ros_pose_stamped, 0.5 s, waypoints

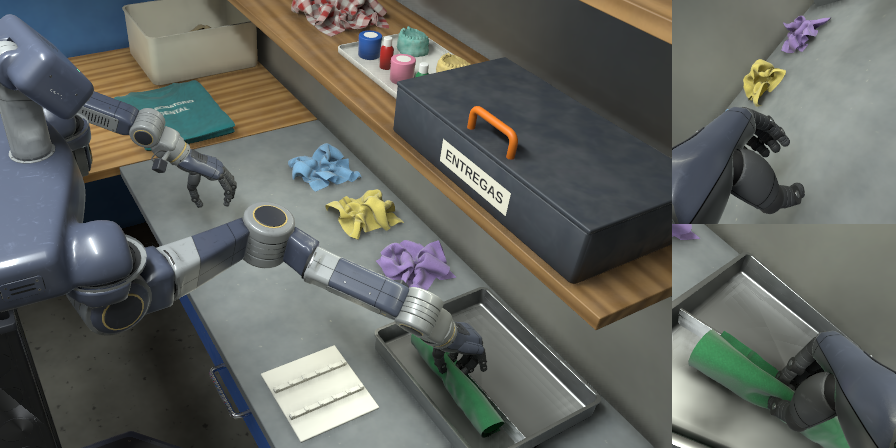R 666 -342 63, 0 0 -100, 100 4 0, 3, tips 16 28 124, 21 47 124, 4 47 125, -12 54 121, -28 90 109. L 402 298 103, 8 -3 -100, -93 35 -9, 48, tips 15 -15 124, 21 -78 125, 4 -79 125, -13 -79 121, -28 -80 109. Base. Camera 13 -1054 1126, 37 69 -62, 89 -45 4
right_pose: {position: {x: 0.6663, y: -0.3424, z: 0.0632}, orientation: {x: 0.693, y: 0.721, z: -0.001, w: 0.001}}
right_gripper: {position: 0.0033}
right_thumb: {thumb_x: 0.0155, thumb_y: 0.0284, thumb_z: 0.1236}
right_index: {index_x: 0.0211, index_y: 0.0468, index_z: 0.1245}
right_middle: {middle_x: 0.0039, middle_y: 0.0466, middle_z: 0.1251}
right_ring: {ring_x: -0.0121, ring_y: 0.0539, ring_z: 0.1206}
right_little: {little_x: -0.0281, little_y: 0.0901, little_z: 0.1089}
left_pose: {position: {x: 0.4020, y: 0.2978, z: 0.1029}, orientation: {x: -0.569, y: 0.821, z: -0.037, w: 0.025}}
left_gripper: {position: 0.0481}
left_thumb: {thumb_x: 0.0149, thumb_y: -0.0154, thumb_z: 0.1243}
left_index: {index_x: 0.0208, index_y: -0.0783, index_z: 0.1255}
left_middle: {middle_x: 0.0037, middle_y: -0.0786, middle_z: 0.1253}
left_ring: {ring_x: -0.0128, ring_y: -0.0792, ring_z: 0.1213}
left_little: {little_x: -0.0281, little_y: -0.0805, little_z: 0.1092}
base: {forward: 0.0000, left: 0.0000, turn_left: 0.000}

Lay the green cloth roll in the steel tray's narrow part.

right_pose: {position: {x: 0.6636, y: -0.3422, z: 0.0464}, orientation: {x: 0.693, y: 0.721, z: -0.001, w: 0.001}}
right_gripper: {position: 0.0000}
right_thumb: {thumb_x: 0.0172, thumb_y: 0.0452, thumb_z: 0.1186}
right_index: {index_x: 0.0196, index_y: 0.0364, index_z: 0.1198}
right_middle: {middle_x: 0.0046, middle_y: 0.0413, middle_z: 0.1221}
right_ring: {ring_x: -0.0121, ring_y: 0.0540, ring_z: 0.1206}
right_little: {little_x: -0.0276, little_y: 0.0903, little_z: 0.1090}
left_pose: {position: {x: 0.4020, y: 0.2976, z: 0.1030}, orientation: {x: -0.569, y: 0.821, z: -0.037, w: 0.025}}
left_gripper: {position: 0.0478}
left_thumb: {thumb_x: 0.0152, thumb_y: -0.0148, thumb_z: 0.1245}
left_index: {index_x: 0.0207, index_y: -0.0782, index_z: 0.1255}
left_little: {little_x: -0.0280, little_y: -0.0806, little_z: 0.1092}
base: {forward: 0.0000, left: 0.0001, turn_left: 0.000}
